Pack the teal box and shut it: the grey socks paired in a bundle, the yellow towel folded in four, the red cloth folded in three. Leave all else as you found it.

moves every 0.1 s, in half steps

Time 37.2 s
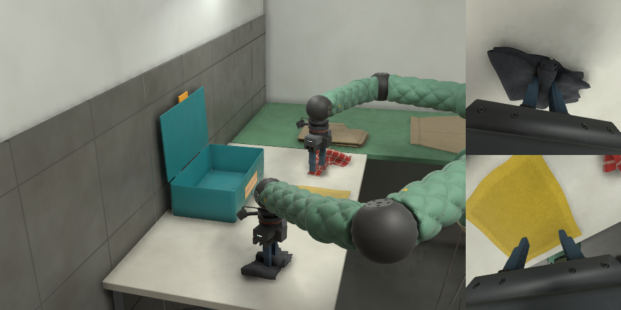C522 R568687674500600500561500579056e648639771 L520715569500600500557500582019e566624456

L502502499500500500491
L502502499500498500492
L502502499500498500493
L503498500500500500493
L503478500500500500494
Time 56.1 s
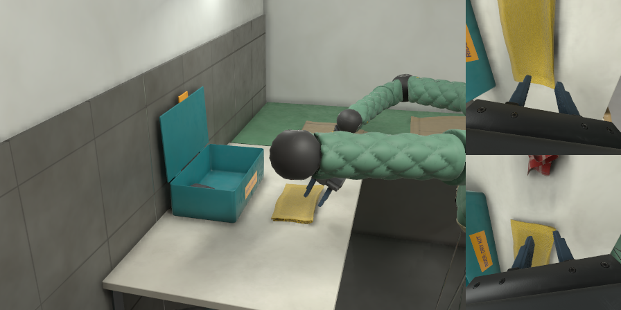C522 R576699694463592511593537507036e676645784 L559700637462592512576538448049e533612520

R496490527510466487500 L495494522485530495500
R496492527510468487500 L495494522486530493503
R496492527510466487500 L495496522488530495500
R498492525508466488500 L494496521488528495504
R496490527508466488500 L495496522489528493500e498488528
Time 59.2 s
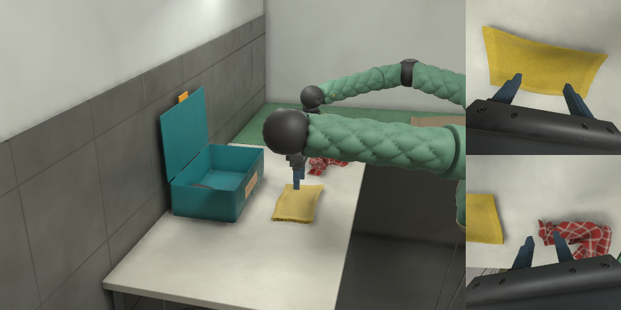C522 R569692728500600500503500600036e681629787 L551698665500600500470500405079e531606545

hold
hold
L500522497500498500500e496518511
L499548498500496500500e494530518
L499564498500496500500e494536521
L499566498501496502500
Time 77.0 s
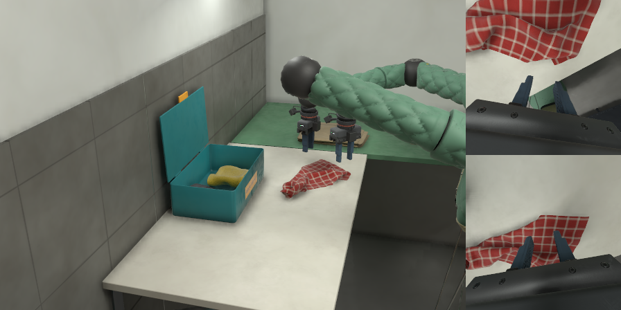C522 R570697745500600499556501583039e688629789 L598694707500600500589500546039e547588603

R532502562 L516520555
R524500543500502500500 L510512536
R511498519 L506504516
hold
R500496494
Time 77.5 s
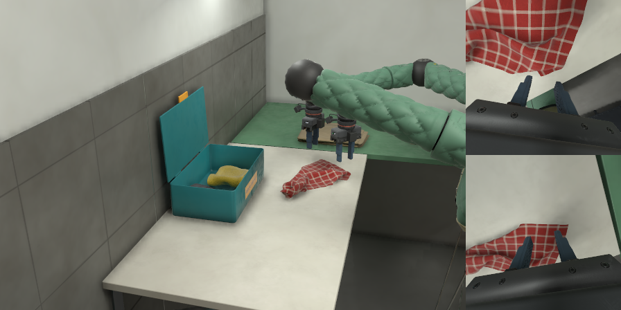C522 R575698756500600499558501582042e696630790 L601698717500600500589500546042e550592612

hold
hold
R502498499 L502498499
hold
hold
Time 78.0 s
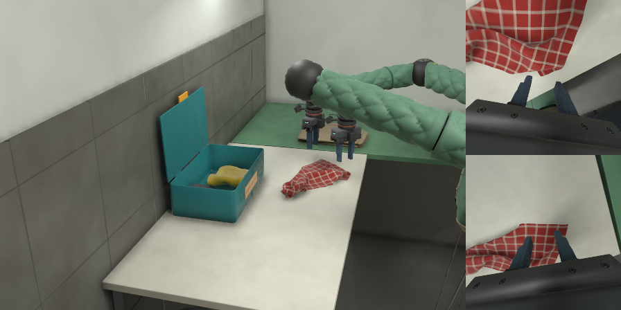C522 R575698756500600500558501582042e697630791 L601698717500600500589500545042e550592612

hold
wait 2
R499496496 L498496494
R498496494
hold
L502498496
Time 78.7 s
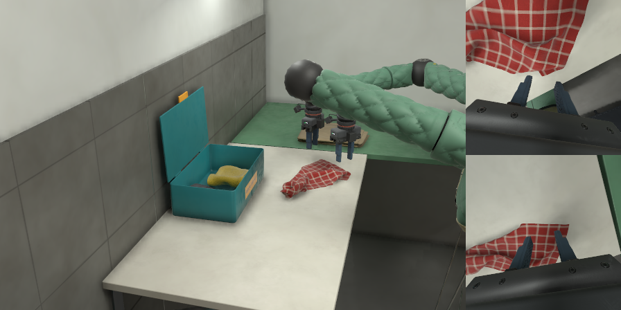C522 R575698755500600500558501582042e696630790 L600698716500600500589500545042e550592611

hold
L500496497500500500460
L500500497500504500460
L503504497500512500460
L505510496500520500468
L505514496501528502500e498524510
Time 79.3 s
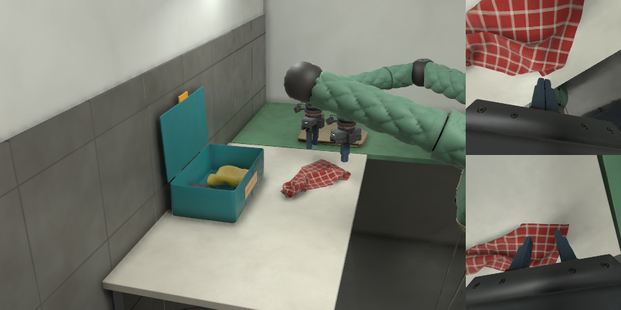C522 R575698755500600500558501582042e696630790 L601699716500600499593500538000e549594612

L506516495503532500500e498526510
L506518495500534500500e496534511
L505518496500534500500e496534511
L505516496500534500500e497528508
L506516495500534500500e498530510
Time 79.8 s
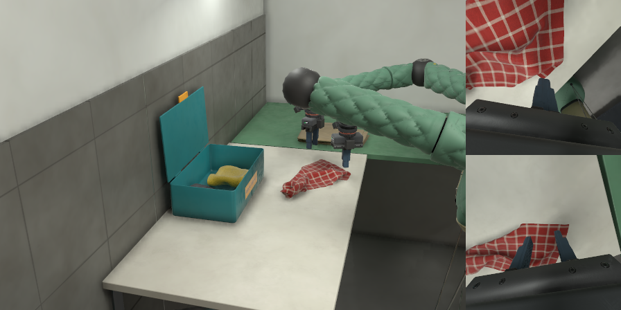C522 R575698755500600500558501582042e696630790 L602705715500600500600500506000e548598612

R502496496 L507518496500534500500e497532508
L506518495500534500500e498530510
L505518496500534500500
L505522496500530500500
L505532496500522500500
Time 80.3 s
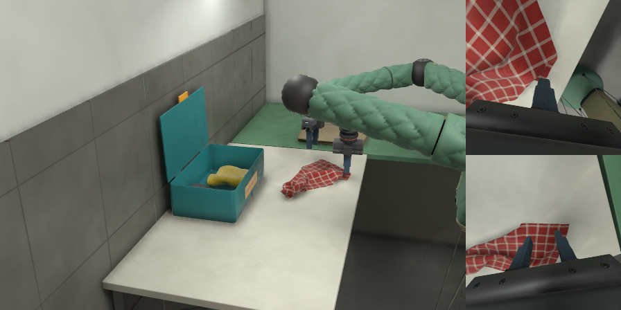C522 R575698755500600500558501582042e696630790 L603711715500600500597500475000e548604614

L503532497500512500500
L500526497
L505516496503494500500
L509506495503486500500e505510512
L512504492500478500500
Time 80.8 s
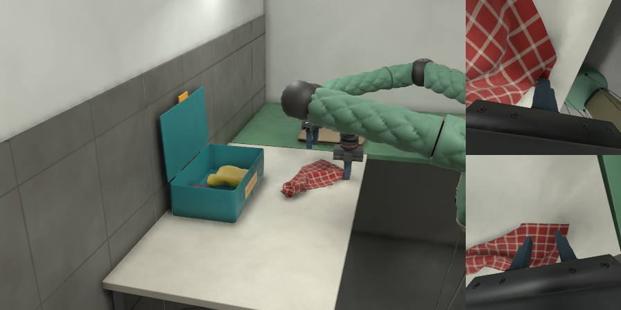C522 R575698755500600500558501582042e696630790 L604717715500600501597500474000e548607615

L513504491499470498500
L516504491499466498500
L518504493500464500500
L518504493500464500500e509506516
L519504494500464500500e509504516
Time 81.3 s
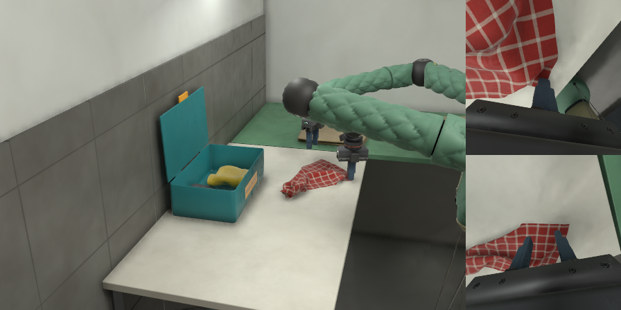C522 R575698755500600500558501582042e696630790 L607717713500600500600500505000e549605616

L519504494500466500500e506508513
L519504494499466498500e505510512
L519504497499464498500
L517504499500464500500
L516504500500470500500
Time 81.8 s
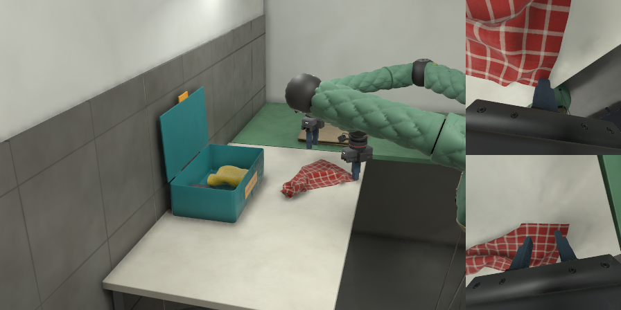C522 R575698755500600500558501582042e696630790 L612717713499600500593501537000e551603619

L513504500502478499540
L509492498502484499540
L505476496499492498540
L493456495499500498523e498484491
L481442493500504500500
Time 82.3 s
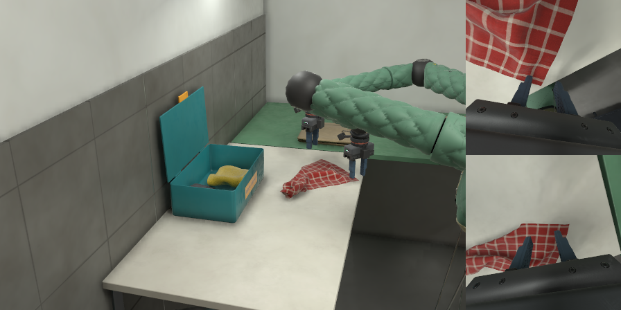C522 R575698755500600500558501582042e696630790 L612712713500600500588500547042e551600618

L477442491500506500500
L479456491
L486472496500502500500
hold
hold
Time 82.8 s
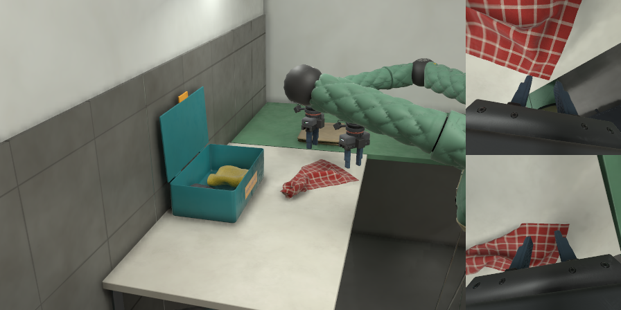C522 R575698755500600500558501582042e696630790 L608703712500600500590500544042e549596613

R502496499
L502496496
R508504501502506499500 L500500494501502502500
R520518504502512499500 L499510496501506502500
R532536512500518500500 L500522494500508500500
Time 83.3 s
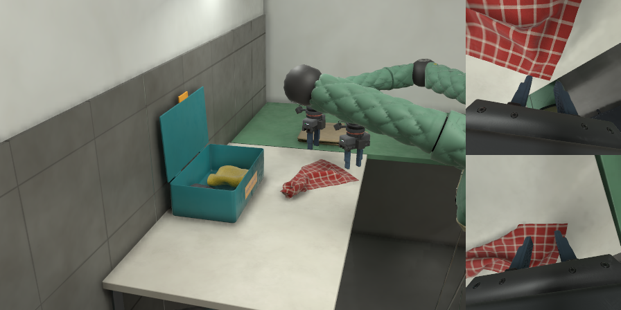C522 R577700756500600500561500579042e698631791 L608704712499600500591501542042e549596613

R542550519500524500500 L499530493500512500500e497530508
R541556517500524500500 L499538493502512499500e497532508
R528556511500516500500 L500544494502508499500
R514546504500508500500 L500540494
R504532499500504500491 L499528496500500500491
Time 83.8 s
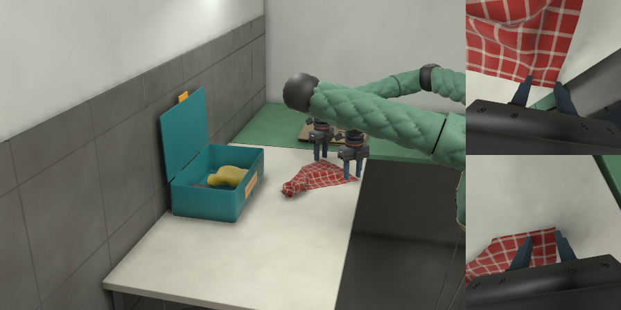C522 R585715760500600500574500567042e705636792 L608715711500600500594500535042e548603614

R499516496 L499518496
R496502493501500502482 L496506495500500500482
R495504491 L492504494
R492504491500500500490 L489504493500500500491
R491504489 L489504493
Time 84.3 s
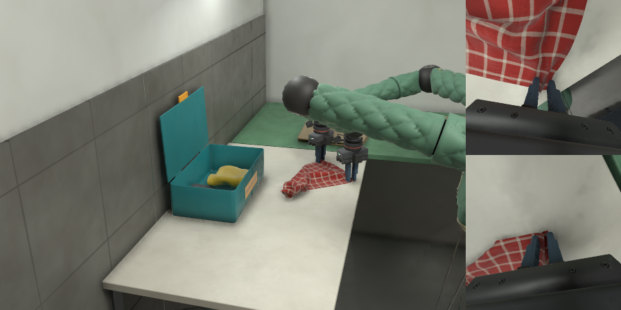C522 R584717759500600500575500567014e704637791 L606717710500600500594500535015e548604614

R491504489500498500494 L489504493500500500493
R494504490 L489504493
R495504491500500500500 L489504493
R495504491 L489504493
R496504493 L493504495500500500494
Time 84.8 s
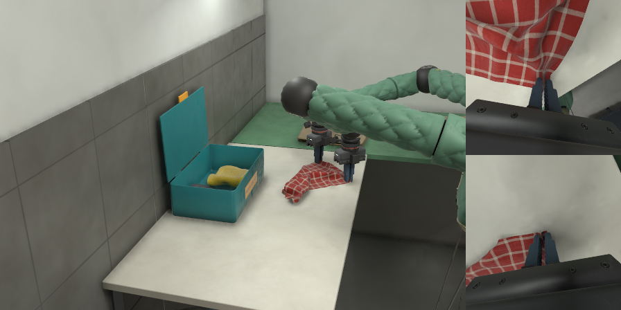C522 R582717757500600500574500567007e702638791 L604717710500600500594500535006e547604612

R498504494 L496504495
R498504494 L496504495
hold
hold
R499500496e485498497 L496500495
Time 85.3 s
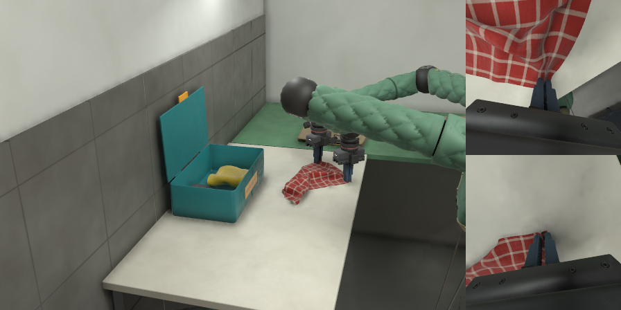C522 R581717757500600500574500567007e701638791 L603717709500600500594500535002e546604611

R495482491500506500500 L490484488500502500500
R493458485500516500495 L482460482500504500500e493480477
R489430478500522500494 L472430474500508500500e490462461
R488410474500528500500 L466410466500510500500
R485400473500530500500 L462404464500510500500
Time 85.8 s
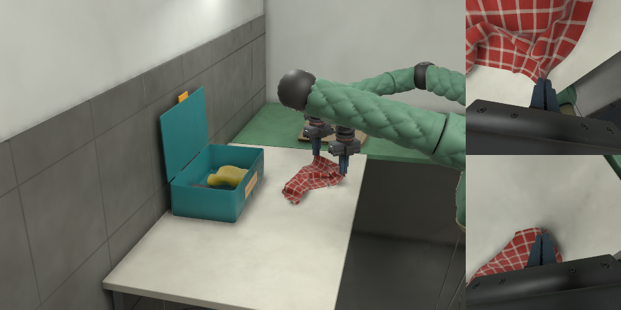C522 R579704753500600500584500554002e698633791 L596704704500600500595500530002e544596601

R484406475500532500500 L460406466500512500500e488464442
R482408476500532500500 L459408467498512501500
R484410475500530500500e468470493 L460408466498510501500
R481410472501528502500e464466491 L459410464500510503500
R480410467500526503500e462468490 L456412461500512503500
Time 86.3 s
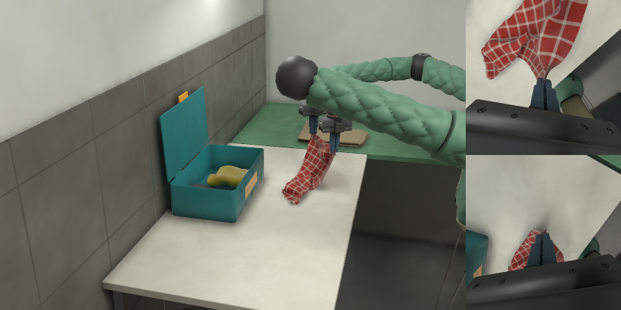C522 R574678747499600500596501527002e693623790 L585678695499600500598501519002e541582583

R479414466500522503500e465472490 L455414460500512503500
R474412464501520504500e461470488 L451412461501512504500
R473412460501520507500e460470487 L448416458501512507500
R472418458501518507500e460474487 L450420456499514508500
R472422458501516507500e459474485 L448422455499514508500
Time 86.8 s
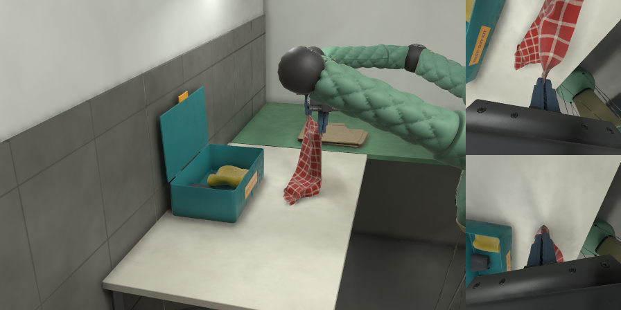C522 R567655737494600501600506508002e685613787 L571655684494600501600506507002e542573564

R471422457499514508500e456470482 L445422455499514508500
R469420455501512510500 L443420454499514508500
R469420455501512510500 L445422455501512510500
R469420455499514508500 L444420453501512510500e508484448
R468422454499514508500 L444422453499514508500e509484453
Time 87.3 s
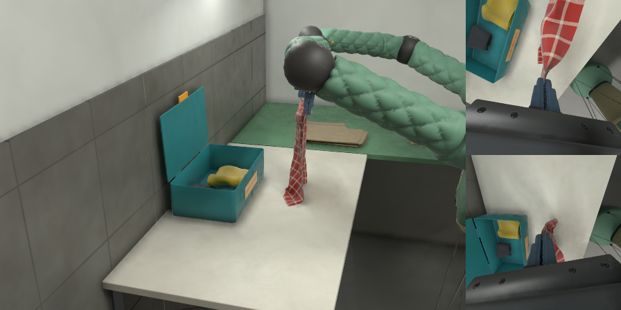C522 R558634725486599502599514495002e675604782 L556635672486599503599514494002e544567546

R465424453501512510500 L441424453501512510500e508488451
R464426452502512512500 L440430451499512511500
R459430449502512512500 L439430450500512513500
R455434447502510512500 L436432450502510512500
R453440445502508512500 L435438448502508512500e508500454
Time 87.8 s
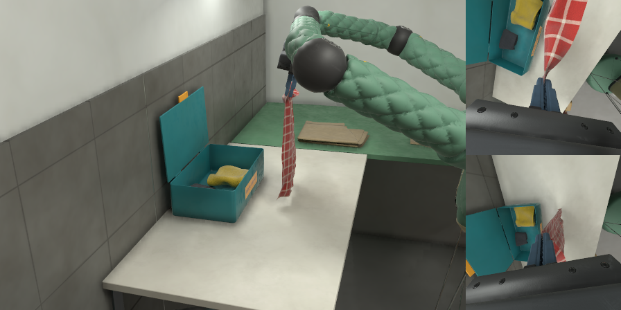C522 R547615712477597505596523484002e663593774 L538615659477597505596523483002e547564530

R449440444502508514500e442466457 L432440445502508514500e509500453
R448442445502508514500 L432444445502508514500e506508455
R446444443502508514500 L433444447503508513500e505510456
R443446443505508515500 L432446448503508513500e505512459
R441448443505508515500 L427446449503508516500e504512462
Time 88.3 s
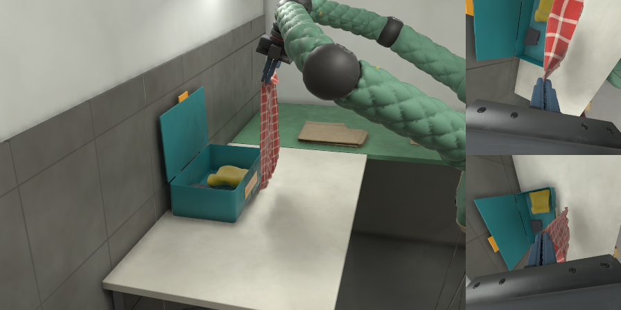C522 R531600696466594510591535477002e649582762 L518600644466594510591535477002e551564514

R437456454502506514500 L425456459502506514500e499514477
R430458468502506514500 L417460471502504514500e495514491
R424472488503504513500 L414472489503504513500e489514509
R420484505502502512500 L416482506502502512500e485512523
R418494518502500512500 L418492518501500510500e481512537
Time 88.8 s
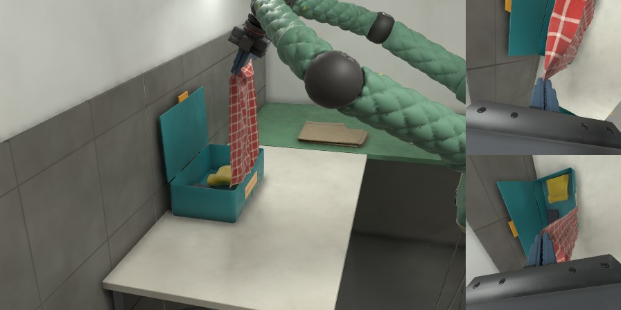C522 R510591689456589513585546474002e636577749 L495592638457589514585546474002e551566510

R420500526503500510500 L419498525502500509500e480514544
R423502527502500509500 L421500528502500509500e478514548
R424500525502500509500 L424500525502500509500e478514551
R440498522 L442498521504500507500e481514545
R458498515502500506500 L459498517502500506500
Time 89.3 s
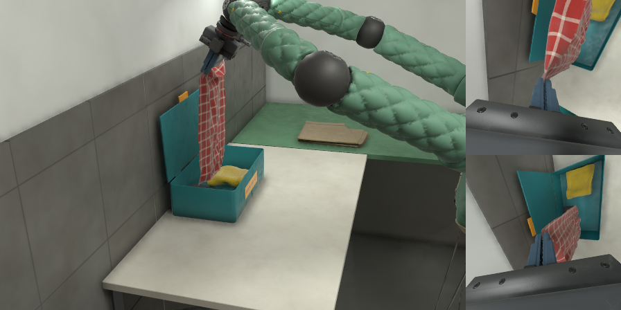C522 R488592695451586515582551475002e626580740 L473592644451586515582551475002e547568519

R482498510 L481496508
R498496504
hold
hold
hold
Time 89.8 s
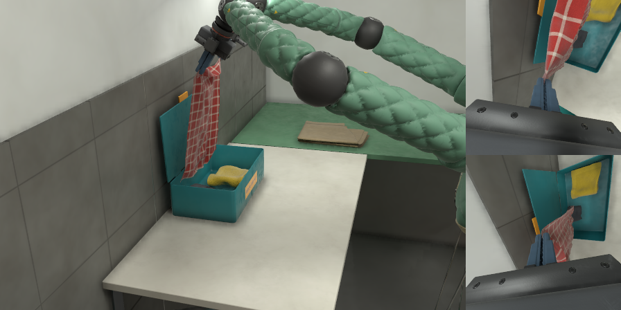C522 R486592697449585516581553475002e625580739 L470592645450585515581553475002e547569521

hold
R503500503 L503498503
R504500505 L505496506
R507498505 L507496505
hold
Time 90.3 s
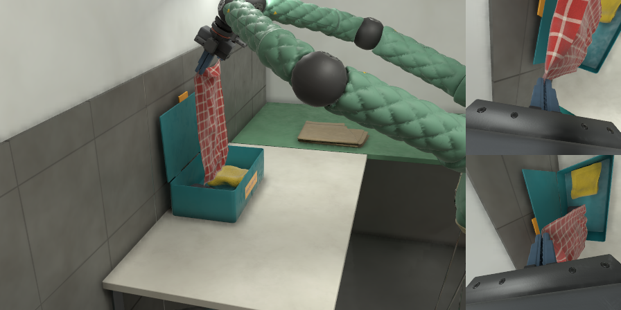C522 R486593697449585516581553475002e625580739 L470593645450585515581553475002e547569522

hold
hold
hold
hold
hold
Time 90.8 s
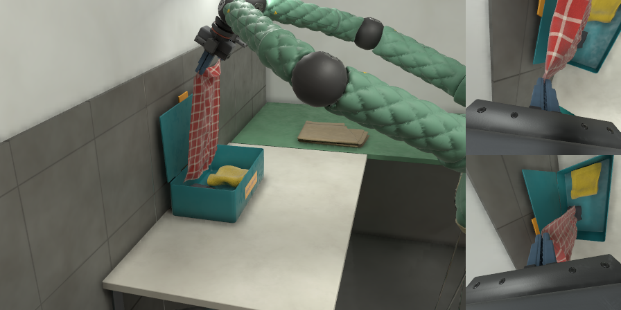C522 R486593697449585516581553475002e625580739 L470593645450585515581553475002e547569521

hold
hold
hold
hold
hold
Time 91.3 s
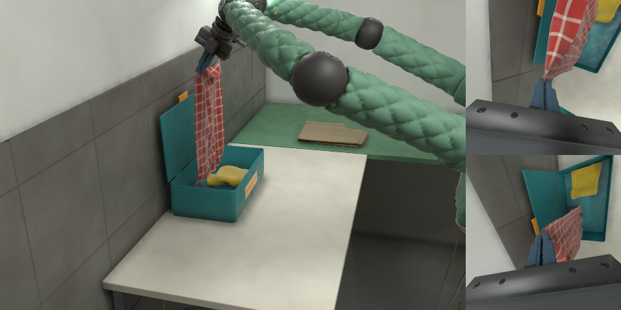C522 R486593697449585516581553475002e625580739 L470593645450585515581553475002e547569521

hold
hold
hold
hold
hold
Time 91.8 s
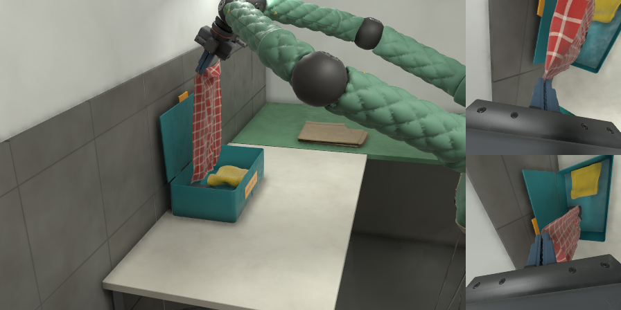C522 R486593697449585516581553475002e625580739 L470593645450585515581553475002e547569521

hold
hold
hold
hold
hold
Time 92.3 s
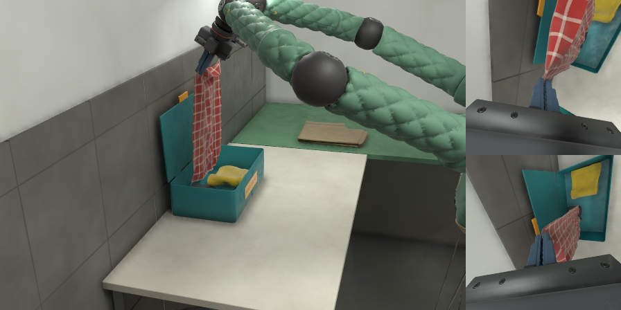C522 R486593697449585516581553475002e625580739 L470593645450585515581553475002e547569521

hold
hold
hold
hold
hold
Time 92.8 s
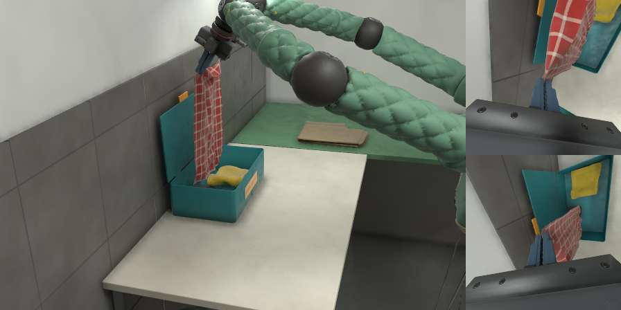C522 R486593697449585516581553475002e625580739 L470593645450585515581553475002e547569521

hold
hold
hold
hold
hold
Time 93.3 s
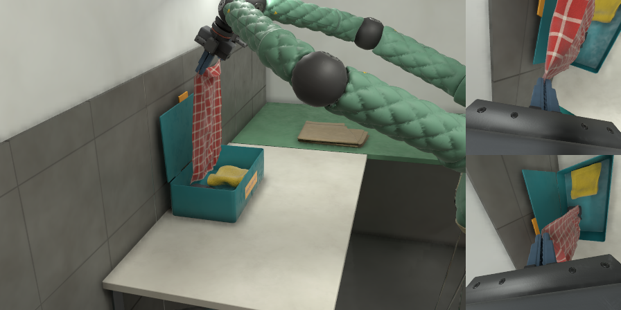C522 R486593697449585516581553475002e625580739 L470593645450585515581553475002e547569521

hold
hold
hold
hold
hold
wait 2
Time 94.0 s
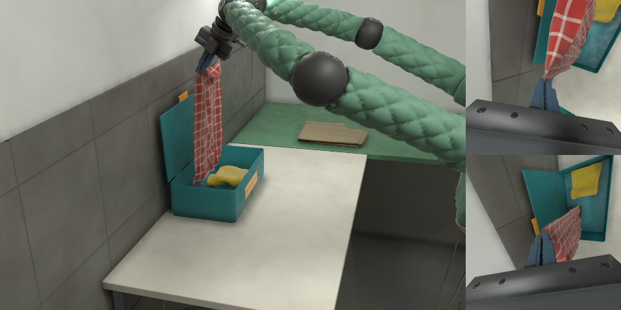C522 R486593697449585516581553475002e625580739 L470593645450585515581553475002e547569521

R504488502 L504496502
R504480502
R504482502 L505496503
hold
L504496502
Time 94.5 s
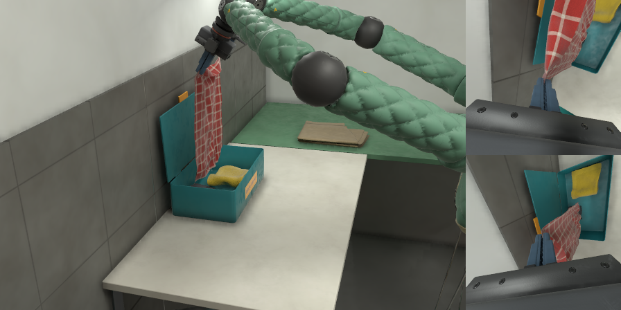C522 R486590697449585516581553476002e625579739 L471593646450585515581553475002e547569522

hold
hold
hold
R506494500
L506494500
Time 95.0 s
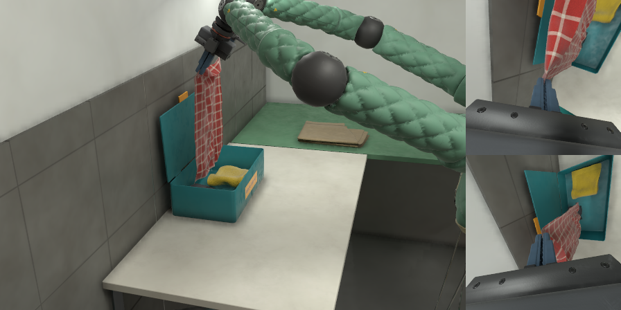C522 R486590697449585516581553475002e625579739 L470593646450585515581553475002e547569522

hold
R506496500
hold
hold
hold
hold
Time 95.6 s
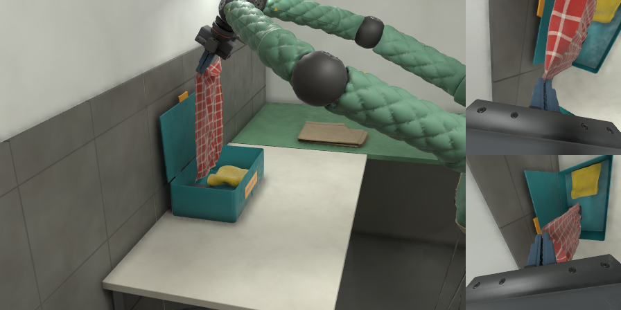C522 R486590697449585516581553475002e625579739 L471592646450585515581553475002e547569522

hold
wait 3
R493524504498500491500 L493524504498500491500
R481554508494500481500 L482554507496500483500
R472576511492500475500 L474576509493500477500e472536553
R477582510492500475500 L477582510491500474500e473536557
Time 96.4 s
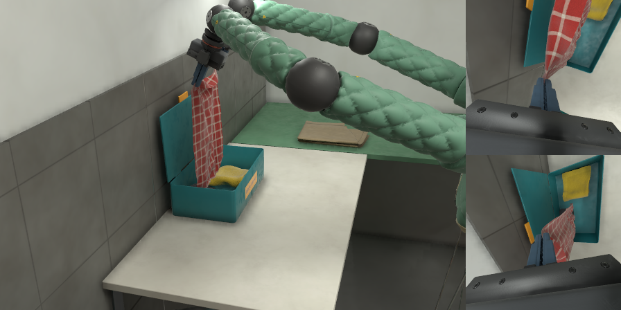C522 R481603699462592512588540473002e619584734 L466605647462592512588540473002e543573526

R503576503492502472500 L500574503491500474500e475538548
R529564494491500471500 L529564494491500471500e479538534
R554556486491500471500 L554554483491500471500e483534520
R569552483491500471500 L568550481491500471500e485532510
R575554480492500472500 L575552480492500472500e486534502
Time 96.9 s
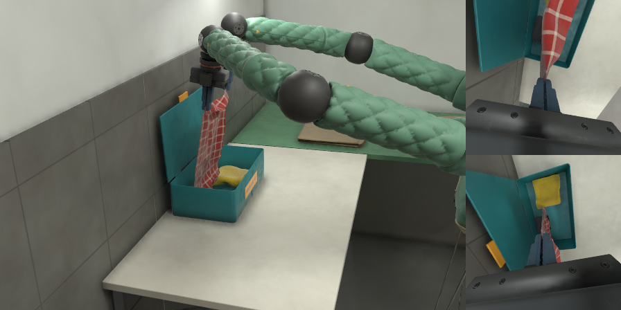C522 R492621696488599504595513471002e616592734 L476623644488599504595513471002e540580529

R572556480493500477500 L572556480493500477500e488534495
R571558479493500482500 L571560479494500481500e490534488
R568556481495500488500 L567554480495500488500e491532487
R561552482498500494500 L561550485498500494500e493530485
R552550484 L554552486e494526487
